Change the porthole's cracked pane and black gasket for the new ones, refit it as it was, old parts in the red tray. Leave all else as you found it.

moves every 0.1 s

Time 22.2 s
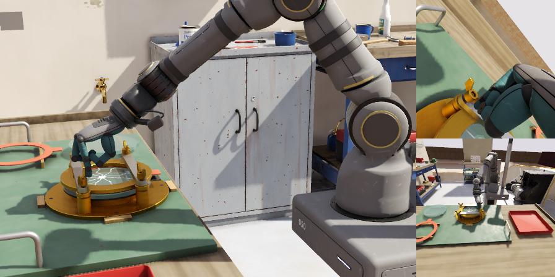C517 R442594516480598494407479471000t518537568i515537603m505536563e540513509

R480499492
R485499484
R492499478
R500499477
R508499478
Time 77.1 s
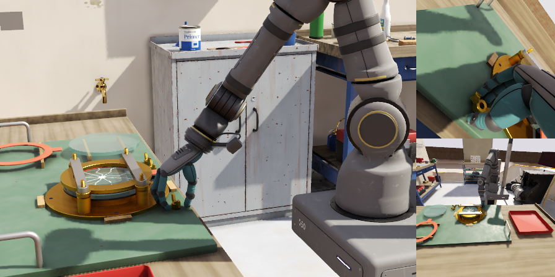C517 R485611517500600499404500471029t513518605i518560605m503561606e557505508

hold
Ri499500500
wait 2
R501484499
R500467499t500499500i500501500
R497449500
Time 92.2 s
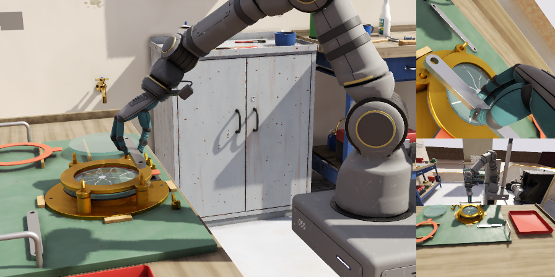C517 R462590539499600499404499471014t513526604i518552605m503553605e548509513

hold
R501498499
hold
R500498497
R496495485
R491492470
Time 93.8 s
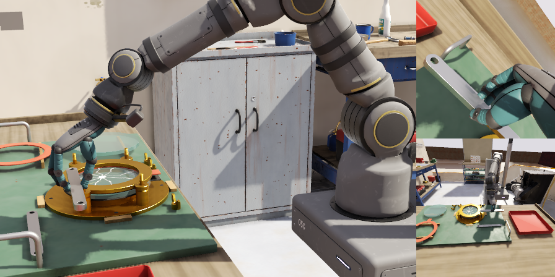C517 R443591486499600500404499471014t513526604i518552605m503553605e541512497

R490538464
R495545480
R499543492
R501536498
R502526500
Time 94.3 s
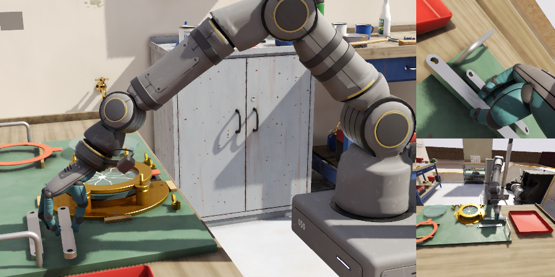C517 R440607480499600501404499471014t513526604i518552605m503553605e533519494

R502520500t501518494i499488496m500493498
R502512500t500506498i500496499m500498499
Rt500499500i500501500m500501500
Rt500499500i500501500
Rt500499500i500502500m500502500
Rt500498500i500502500m500502500
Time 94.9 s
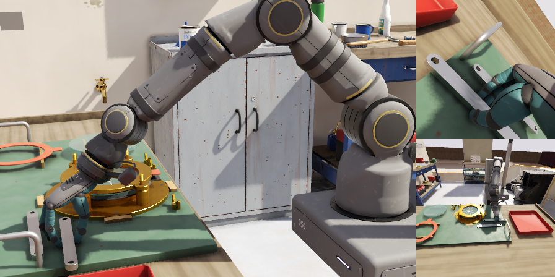C517 R440611480498600500404499471019t513524604i517555605m503555605e530520495

Rt500494500i500506500m500506500
Rt500491500i500507500m500507500
Rt500491500i500505500m500505500
Rt500492500
Rt500494500
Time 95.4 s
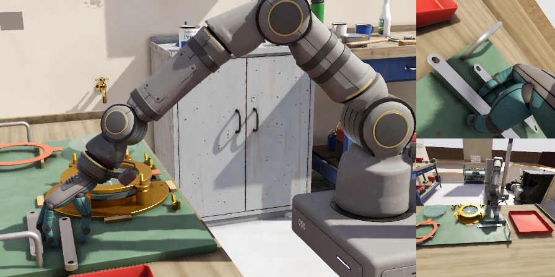C517 R440611480499600501404499471033t513516604i517561605m503561605e530520495

hold
hold
R501484499t500499501
R501466500t500501501i500499500
R501446501t501511499i500494499m500497499
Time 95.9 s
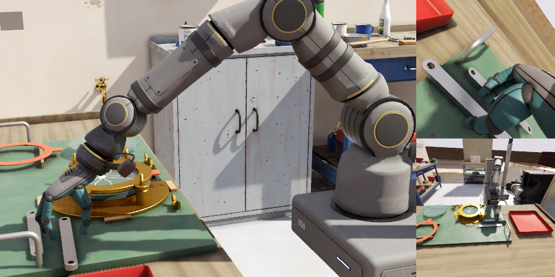C517 R440608480499600500404499471036t513513605i517561605m503561605e532519495

R503438503500501500500t501515497i500492498m500496498
R505446507500506501500t500509498i500496499m500498499
R506461511501513502500t500498500i500504500m500502500
R507477514501519502500t499491501i500508501m500505501
R507488515502523503500t499491501i500508501e516495478
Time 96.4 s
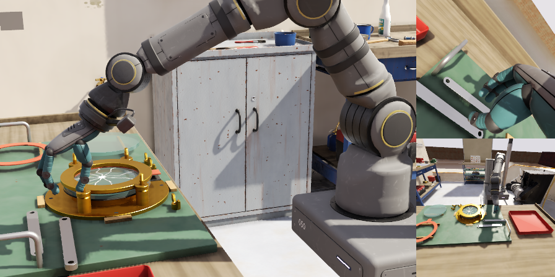C517 R442589484497600501401497484030t513519604i518561605m503562605e541513492

R508494517502524503500t500494501e514498474
R509497518502525504500t500497501e513501472
R509498519502526504500
R510499519502526504500
R509499519502526504500
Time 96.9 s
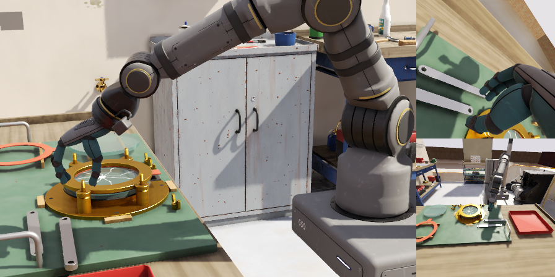C517 R445588491494600505402493519036t513515605i518564605m503563605e546513481

R509498520502526504500
R509498520503526504500
R509498520503526504500
R509498519503525504500
R509499519502525504500
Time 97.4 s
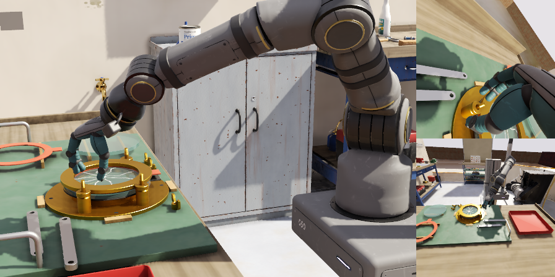C517 R447588499492599510413488548036t513515605i518564605m503563605e549519468

R510499519502526504500
R509499520502526504500
R509499520503526504500
R509499520503525504500
R509499519503525504500
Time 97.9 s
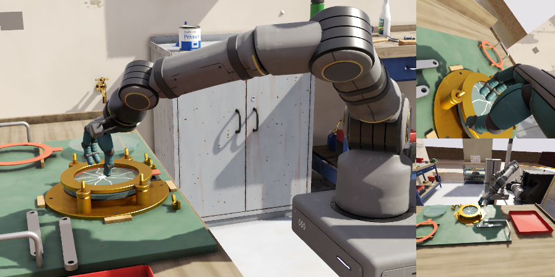C517 R451588508491598517439481577036t513515605i518564605m503563605e547528458

R509500519502525504500
R509501518502526504500
R508503517502525504500
R507510514502520503500
R506515511501514502500
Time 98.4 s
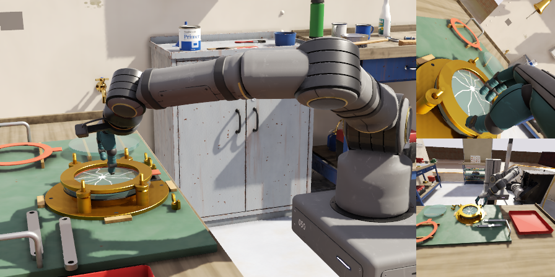C517 R454589515493597522467477592036t513515605i518564605m503563605e542537454

R504514507
hold
hold
hold
hold
R501509500501500500500
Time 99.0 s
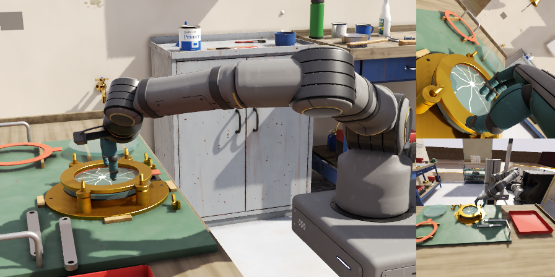C517 R454592516493597522472477593036t513515605i518564605m503563605e541540454

R501519500
R501524500
R501524499
R501521499
R502518499
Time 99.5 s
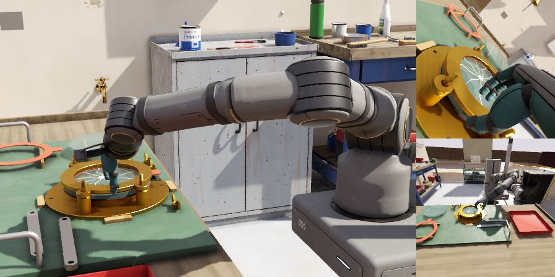C517 R454601516493597523472476593036t513515605i518564605m503563605e539544453

R502512499
hold
hold
Rt500504500i500498500m500498500
Rt500506500i500496500m500496500
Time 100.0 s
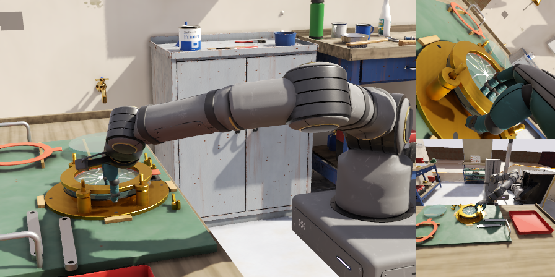C517 R454604516493597523472476593036t513515605i518564605m503563605e539545453

Rt500506500i500495500
Rt500505500i500496500m500496500
R501500499t500504500i500496500m500496500
Rt500503500i500495500m500496500
Rm500495500
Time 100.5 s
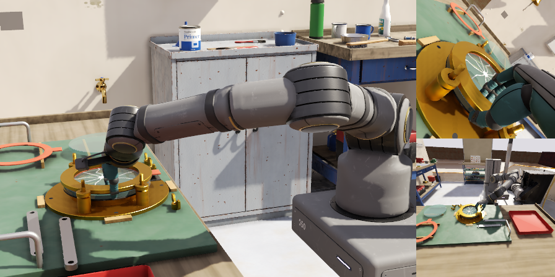C517 R454603516493597523472476593023t513522605i518557606m503558605e539545453

Rt500506498i500496499m500498499
R501501499t502523492i500486496m501494498
Rt504535483i499478491m501489496
Rt504534483i499477491m501488496
R501500500500500500500t504531485
R501500501m500489496
Rt503524490i501483494m500492497
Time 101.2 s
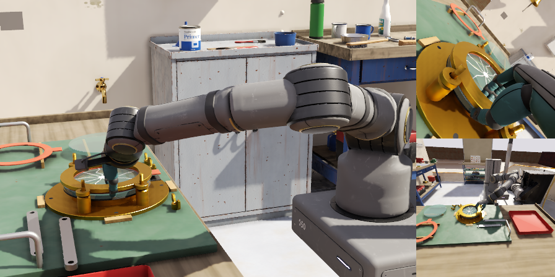C517 R454603516493597524472475592017t513526604i516555605m504557604e539546452

R501500501499500500500t503527487i501481493m500491497
R501499501496500499500t504535481i501476490m500488496
R501498501492500498500t505536479i501476489m500488495
R500498502489500496500
R501497502487500496500
R501496502483500495500
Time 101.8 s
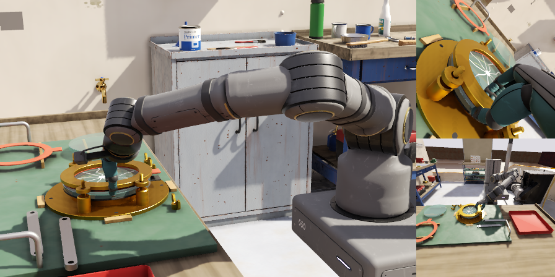C517 R454603516496599515471484594004t514534601i514550602m503551602e537541456

R501494503480500494500t504530481i503480491m501492497
R500493502481500494500
R500492502484500495500
R500493502486500496500t503524486i501483493m500498500
R500493503487500497500t502517491i501487495m500499500
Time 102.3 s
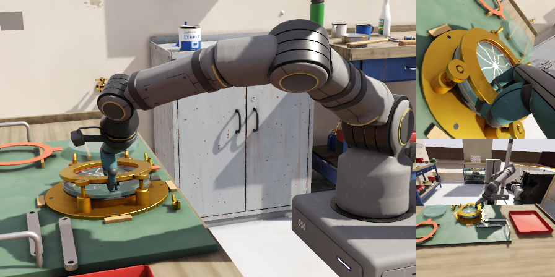C517 R454603516504600492471509595000t515538599i516547602m504544600e534532466

R500492502487500497500t500506497i500496498m500501500
R500492501487499497500t499500500i499500500
R501491500488499497500t499500499i499502500m500502500
R501491499487500497500t500503498i499500500m500501500
R501491498484500496500t500504498i499499499
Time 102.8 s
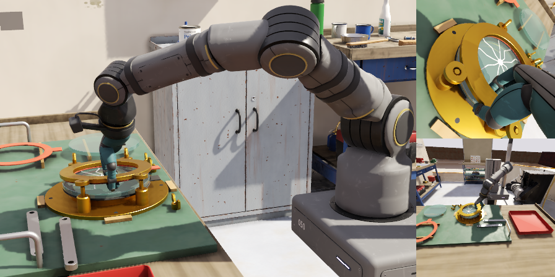C517 R455601515508596475472526592003t515533601i515551602m504546600e532528474

R502491498480500494500t500499499i500502500m500504501
R502490498478500494500t500498499i500503500m500506501
R501491500477500493500t500500499i500500499m500504500
R500492502476500493500t500500499
R500494504476500493500t500501500i500494499m500498499
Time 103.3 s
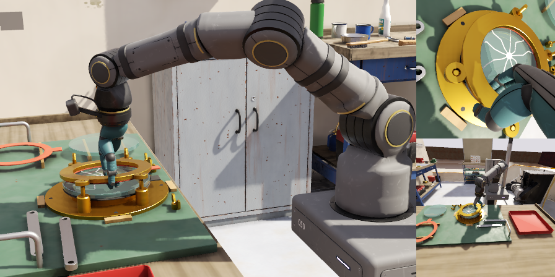C517 R455599514516584448476554580011t515532600i515557603m504553602e527527486

R500495505476500493500t500501500i501493498m500496498
R499496506476500493500t499496504i503502502m500504503
R499497507476500493500t499505501i503498501m500501502
R499497508477500494500t501516495i502491498m500497499
R500500507483500496500t503528485i500480493m500490496
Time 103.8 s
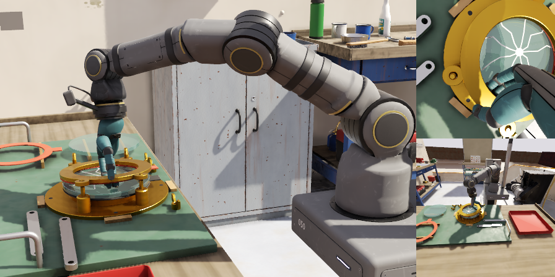C517 R454597515524560424483580558012t514532602i518557604m504556605e520533500

R500500506t504530482i499478491m500488495
R500500506t504531480i499478491m500486494
R501500505500500500500t505530481i500478491
R502499504506500501500m501486494
R503499503511500503500e503494485
